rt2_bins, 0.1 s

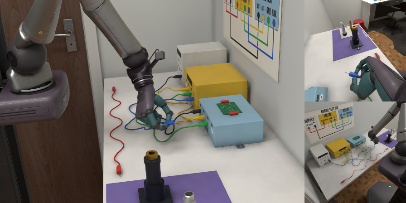R 461 -157 84, 61 -15 -78, -53 -81 -26, 3, tips 18 34 106, 19 58 108, 7 45 63, -10 42 56, -22 42 51. Base. Camera 343 -1234 608, 6 92 -38, 99 -10 -7

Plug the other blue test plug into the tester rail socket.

0 134 130 125 131 129 140 255 128 128 128 128 128 128 128 128 128 128 128 128 128 128 128 128 128 128
